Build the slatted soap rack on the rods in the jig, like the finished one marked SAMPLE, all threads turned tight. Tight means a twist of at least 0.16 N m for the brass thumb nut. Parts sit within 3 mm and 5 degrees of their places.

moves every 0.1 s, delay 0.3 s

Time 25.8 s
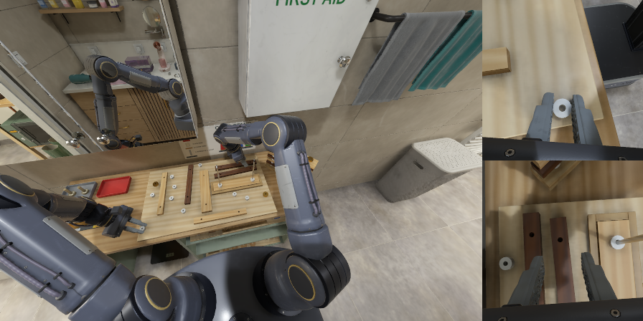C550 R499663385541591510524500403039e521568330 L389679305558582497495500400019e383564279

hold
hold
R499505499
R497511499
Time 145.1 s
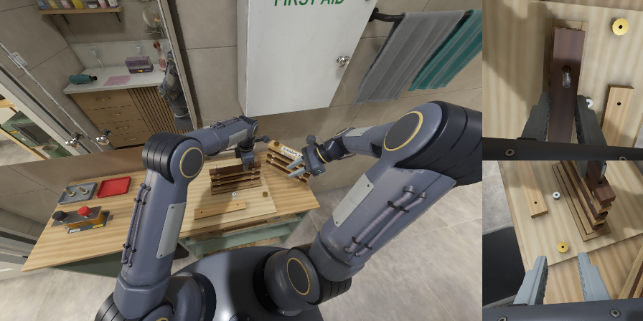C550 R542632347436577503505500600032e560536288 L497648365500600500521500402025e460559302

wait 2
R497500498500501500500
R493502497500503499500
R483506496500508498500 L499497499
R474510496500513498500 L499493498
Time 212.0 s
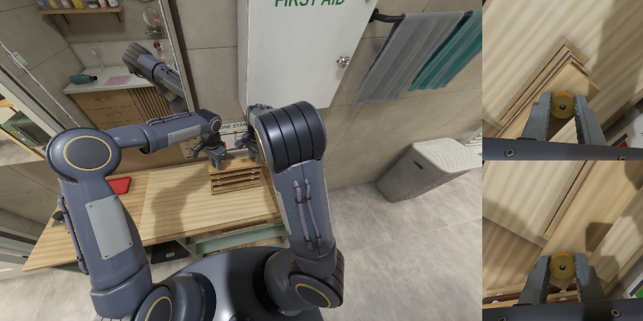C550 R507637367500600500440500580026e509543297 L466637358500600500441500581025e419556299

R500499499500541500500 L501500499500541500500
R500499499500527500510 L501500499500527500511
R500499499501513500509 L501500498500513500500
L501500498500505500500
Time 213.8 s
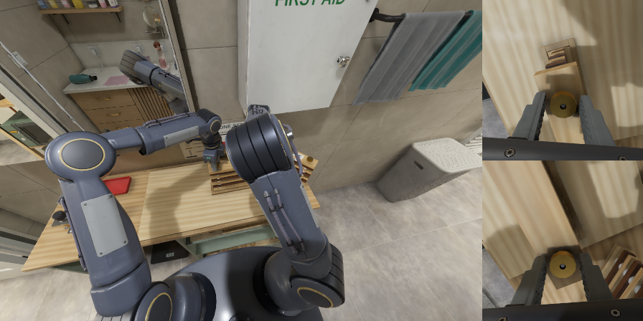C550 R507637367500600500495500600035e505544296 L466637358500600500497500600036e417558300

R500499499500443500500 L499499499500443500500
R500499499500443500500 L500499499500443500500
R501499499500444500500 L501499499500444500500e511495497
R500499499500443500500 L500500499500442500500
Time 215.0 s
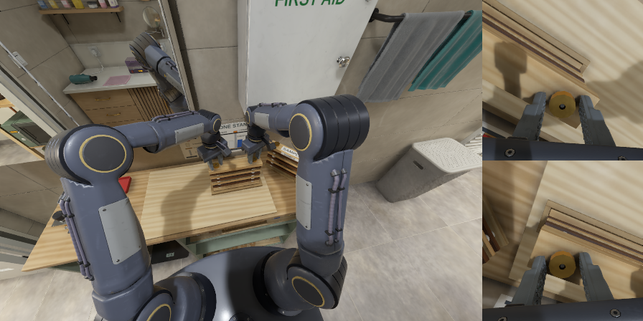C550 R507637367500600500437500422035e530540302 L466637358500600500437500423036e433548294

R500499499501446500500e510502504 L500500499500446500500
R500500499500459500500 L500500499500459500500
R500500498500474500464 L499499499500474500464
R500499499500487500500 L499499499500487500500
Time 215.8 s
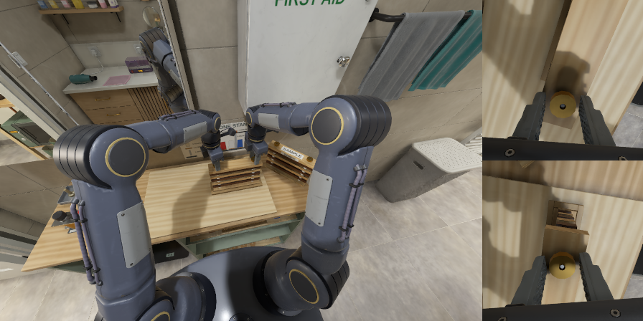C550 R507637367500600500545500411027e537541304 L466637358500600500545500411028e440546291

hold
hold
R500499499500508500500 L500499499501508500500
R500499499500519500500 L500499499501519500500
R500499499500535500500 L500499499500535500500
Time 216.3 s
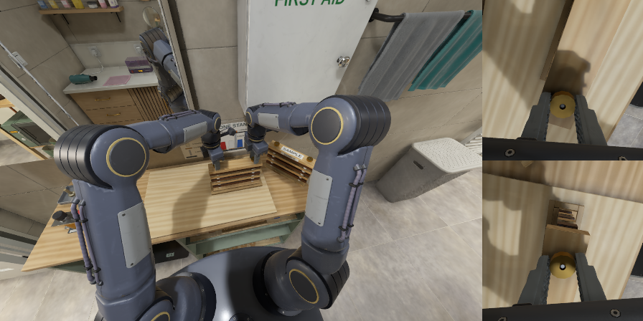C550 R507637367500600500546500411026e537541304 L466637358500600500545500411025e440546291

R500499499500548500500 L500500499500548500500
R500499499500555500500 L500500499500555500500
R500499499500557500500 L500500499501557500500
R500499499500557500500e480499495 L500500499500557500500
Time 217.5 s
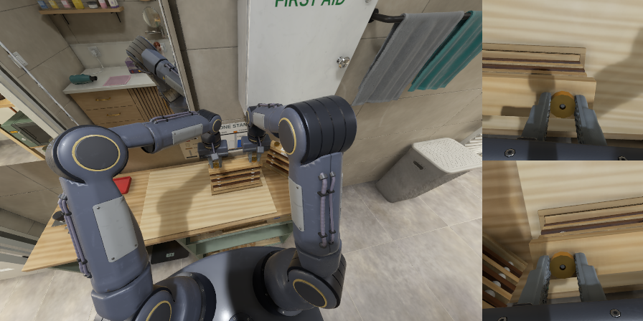C550 R507637367500600500400500502026e520540299 L466637358500600500400500503025e426552297

R500500499500558500500 L500500499500558500500
R500499499500557500500 L500500499500557500500
R501500499500557500500 L501500499500557500500
R501500499501557500500e474510497 L501500499500557500500e487513508
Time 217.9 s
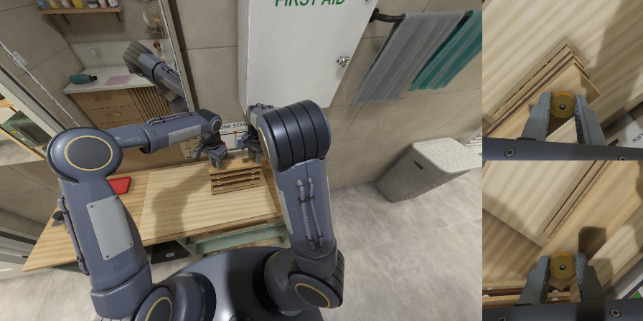C550 R507637367500600500432500573026e511542297 L466637358500600500432500574025e421555299

R501499499501554500500 L501500499500554500500
R500499499500542500500 L500500499500542500500
R500499499500527500510 L500500499500527500511
R501499499500513500509 L501500499500513500500
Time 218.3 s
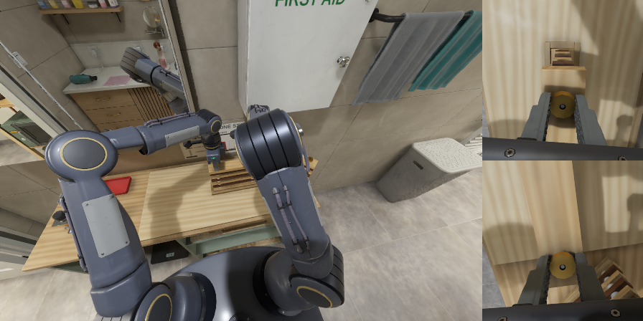C550 R507637367500600500496500600026e504544296 L466637358500600500496500600025e417558300

L501500499500506500500
hold
hold
R500500499 L500499499
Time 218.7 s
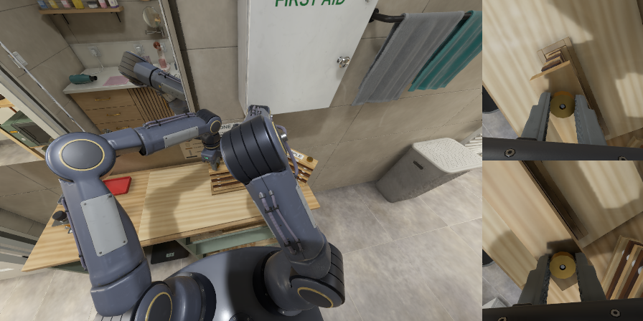C550 R508637367500600500531500595037e499547295 L466637358500600500531500595025e415560302

hold
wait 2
R500499499501492500500 L500499499500492500500
R500499499501482500500 L500499499500481500500
R500499498500465500500 L500499499500465500500
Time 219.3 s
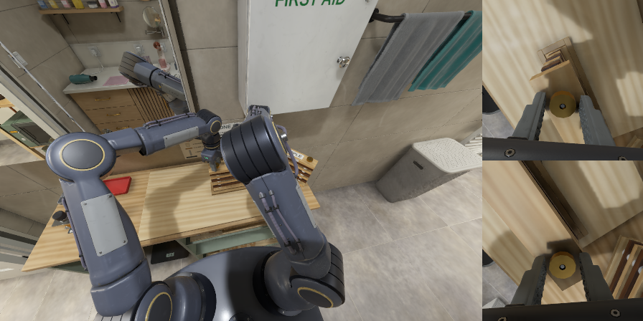C550 R507637367500600500530500595035e499547295 L466637358500600500531500595036e415560302

R501499499500451499500 L501499499500451500500
R501499499500444500500e521492505 L501499499500444500500
R500499499500442500500 L501499499500442500500
R500499499500443500500 L500500499500442500500e510494496
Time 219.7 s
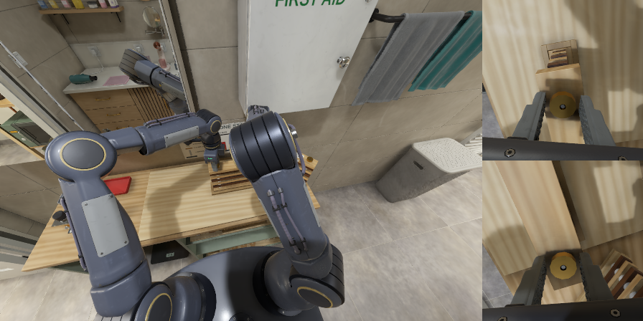C550 R507637367500600500485500599035e505544296 L466637358500600500486500599036e417558300

R500499499500442500500 L500500499500442500500
R501499499500441500500 L500499499500441500500
R501499499500442500500 L500498499500442500500
R500499499500442500500 L500499499500442500500
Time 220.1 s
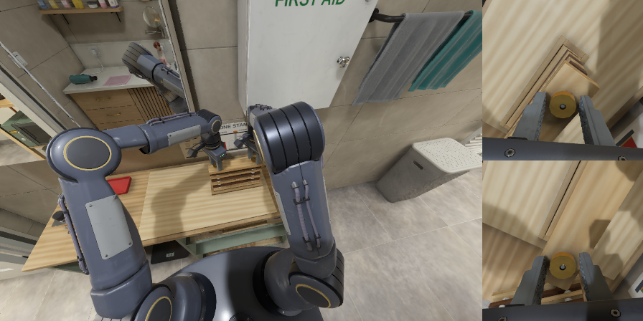C550 R507637367500600500417500556035e514541297 L466637358500600500418500557036e422554298

R500500499500445500500e516499506 L500500499500445500500
R500500499500457500500 L500499499500457500500
R500499499500473500464 L500499499500473500464
R500499499501487500500 L500499499500487500500
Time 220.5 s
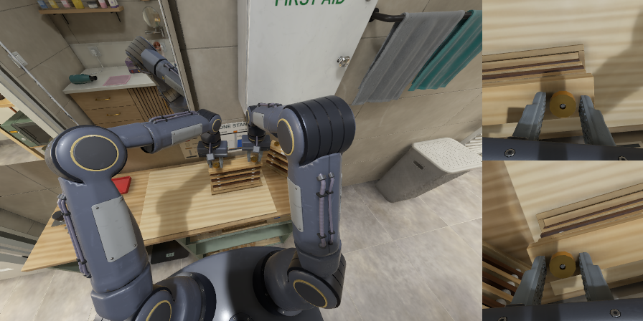C550 R507637367500600500401500488035e521540299 L466637358500600500401500489036e426551296

L500500499500495500500
R500499499500499500500 L500499499
R499499499
L500499499
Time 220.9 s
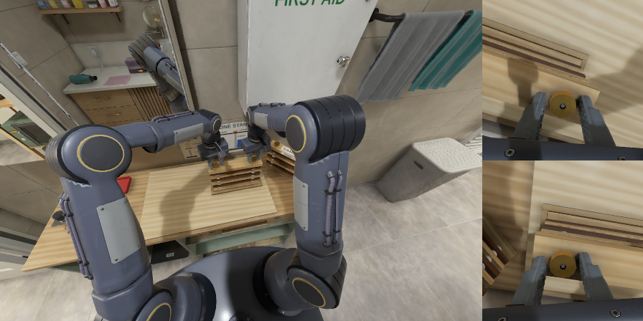C550 R507637367500600501411500454035e525539300 L466637358500600500411500455036e429550295

hold
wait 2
R500499499500508500500 L500499499500508500500
R500499499500518500500 L500499499500518500500
R500499499500530500500 L500499499500530500500e490505504
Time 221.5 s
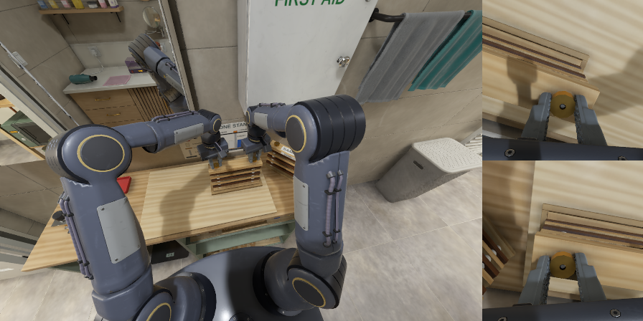C550 R507637367500600500411500454026e525540300 L466637358500600500411500455025e429550295

R500499499500539500500 L500499499500539500500
R500499499500543500500 L500499499500543500500
R500499499500544500500 L500499499500544500500
R500499499500545500500 L500499498500545500500
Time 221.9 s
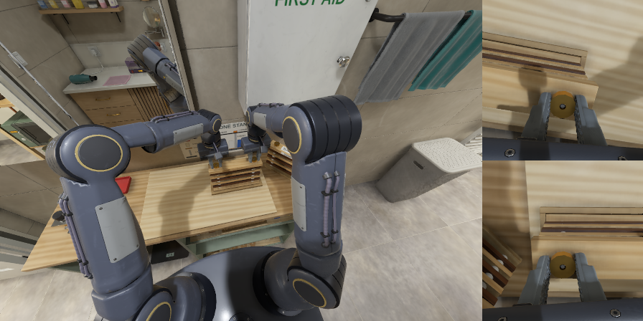C550 R507637367500600500403500476026e523540300 L466637358500600500403500477025e427551296

R500499499500544500500e480505497 L500499498500544500500
R500499499500538500500 L500499499500538500500
R500499499500532500500 L500499499500532500500
R500499499500529500500 L500499499500529500500
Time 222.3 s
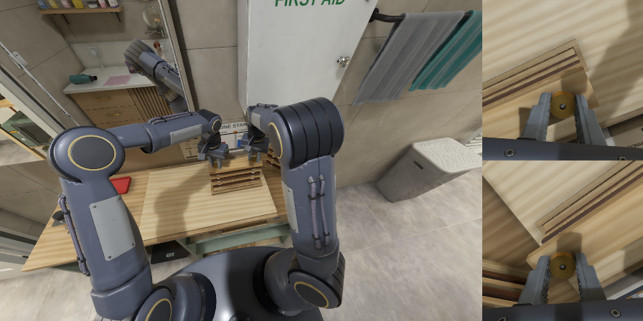C550 R507637367500600500408500538026e517540298 L466637358500600500408500539025e423553298

R500499499500530500500 L500499499500530500500
R500499499501529500500 L500499499500529500500
R500499499501530500500 L500499499500530500500
R500499499500529500500 L500499498500530500500e492508505
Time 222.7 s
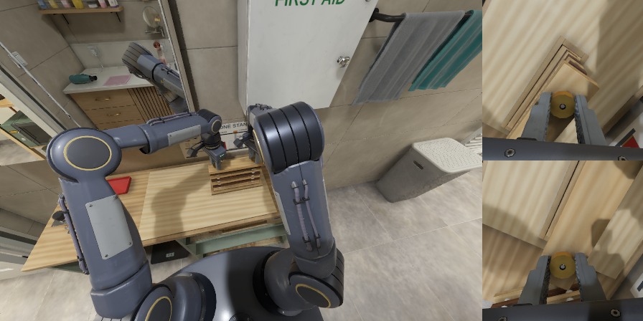C550 R507637367500600500440500580026e510542297 L466637358500600500441500581025e420555299

R500499499500529500500 L500499498500531500500
R500499499500529501500e485507499 L501499499500531500500
R500499499501529501500 L501499499500530500500
R500499500500530500500 L501499499500530500500
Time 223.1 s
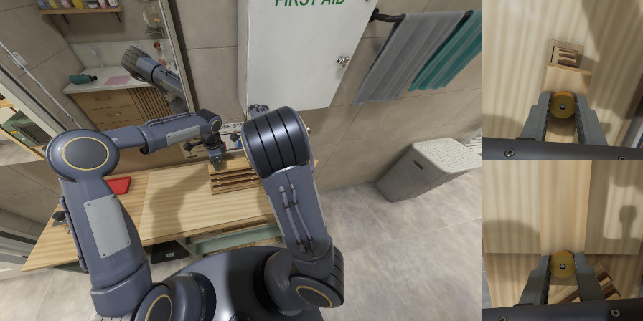C550 R507637367500600500474500596025e506543296 L466637358500600500473500596027e418557300

R501499500500530500500 L500499499500529500500
R500499499500520500500 L500499499500518500500
L500499498500507500500
hold
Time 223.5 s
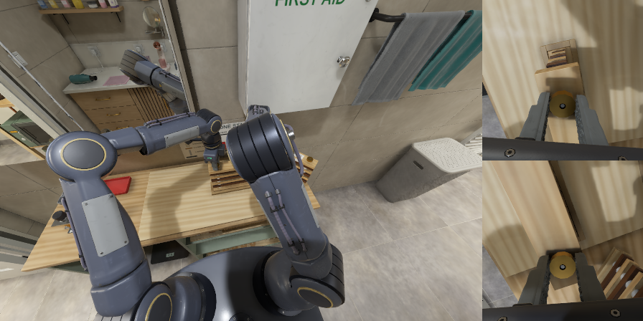C550 R507637367500600500513500599027e500546295 L466637358500600500515500599027e416559301

hold
R500499500500500500533 L500499499500500500535
hold
hold
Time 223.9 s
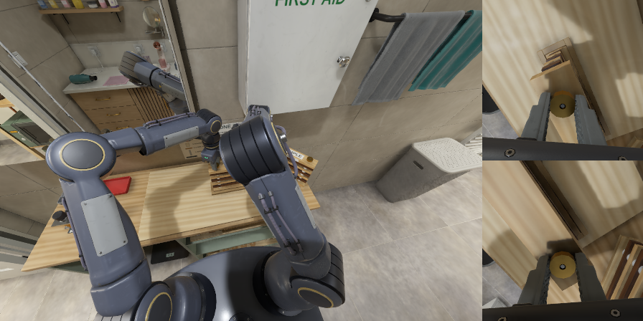C550 R507637367500600500530500595027e498547295 L466637358500600500531500595025e415560302

hold
hold
hold
hold
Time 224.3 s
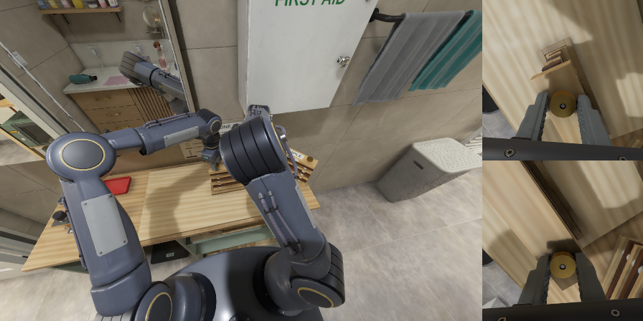C550 R507637367500600500530500595038e498547295 L466637358500600500531500595047e415560302

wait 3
R501498499 L501498499
R501495499 L501495499
R501491498 L500491499
R502484497 L499483497
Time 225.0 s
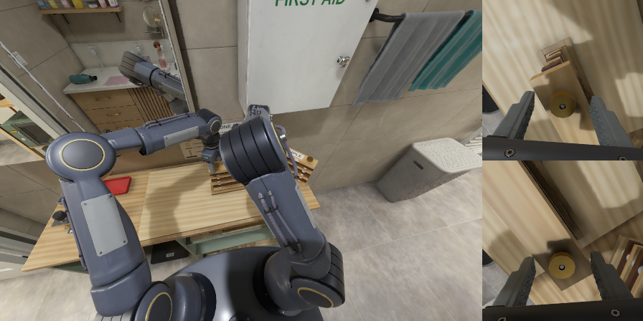C550 R507637367500600500530500595060e498547295 L466637358500600500531500595060e415560302

R505477496 L497477494
R513477490 L492477485
R523480484 L485480476
R532486478 L480485467
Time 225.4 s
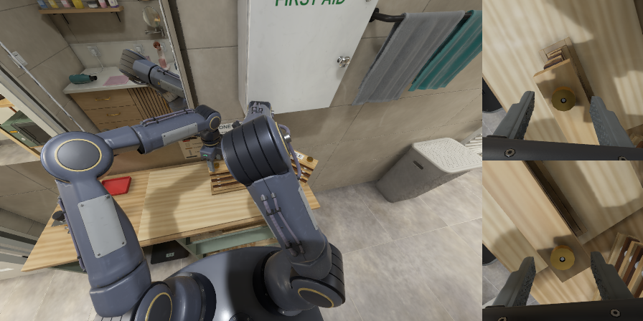C550 R508632366500600500530500595060e499546294 L466632358500600500531500595060e415559300

R537489475 L477489463
R538492475 L476492461
R535493476 L477493464
R529494481 L482494471e486490471
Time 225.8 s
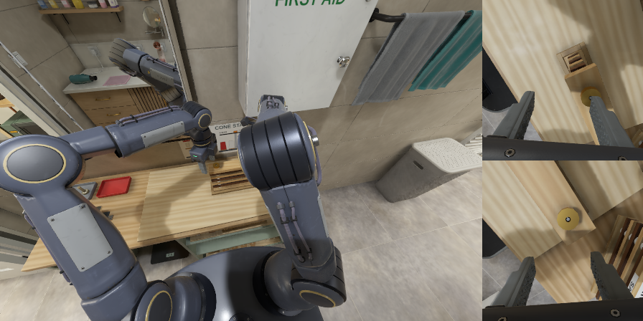C550 R520624359500600500530500595060e508538286 L458624346500600501531500595060e408550287

R523495485 L486495477
R513497491 L492497486
R507498495 L496498493
L498499497
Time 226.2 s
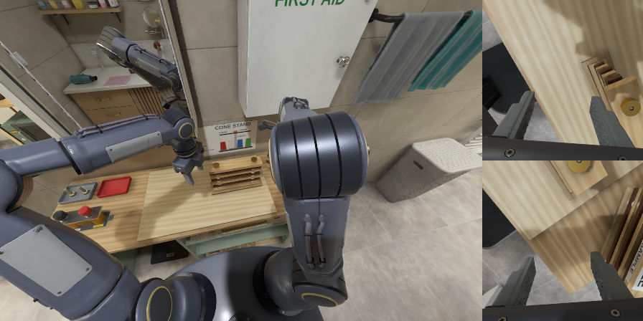C550 R531622352500600500530500595060e514535281 L451622334500600501531499595060e403546276

R501500498
hold
hold
hold
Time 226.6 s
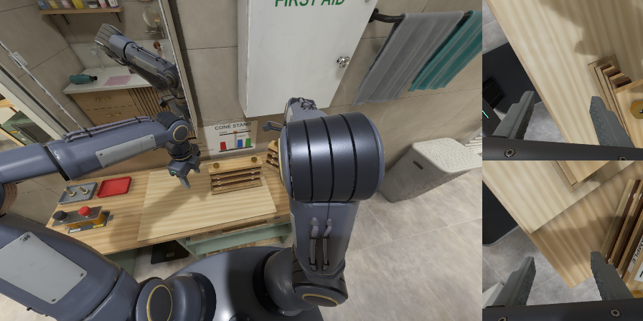C550 R534622350500600500530500595060e517534279 L449622332500600500531500595060e402544272

hold
hold
hold
hold
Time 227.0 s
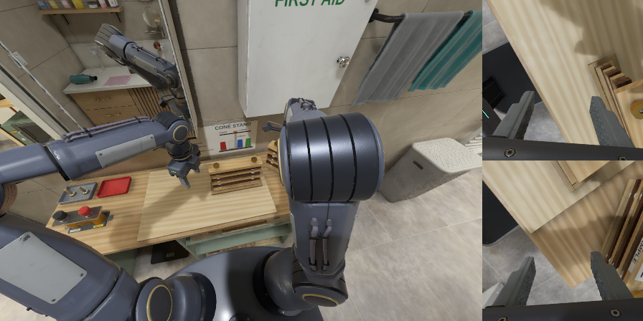C550 R534622350500600500530500595060e517534279 L449622332500600500531500595060e402544272

hold
hold
hold
hold
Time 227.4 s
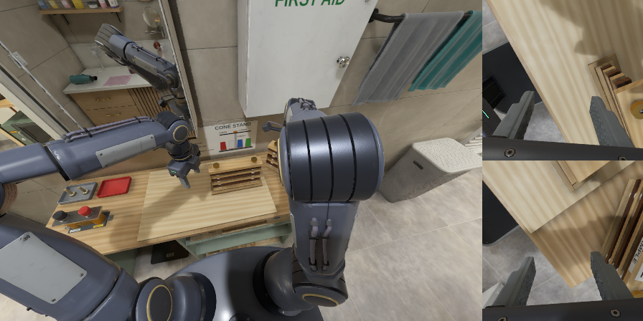C550 R534622350500600500530500595060e517534279 L449622332500600500531500595060e402544272

done
